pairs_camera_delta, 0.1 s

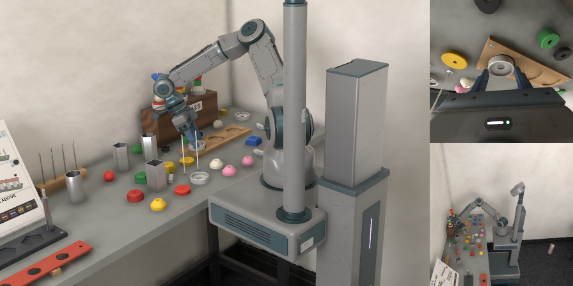R -63 -7 1963, 47 83 29, 13 -39 91, 57. Base. Camera 789, -5 -92 -39

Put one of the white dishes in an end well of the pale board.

position x=-1 y=+4 z=+2 grip=-10 | base forward=+0 left=+0 turn_left=+0.0
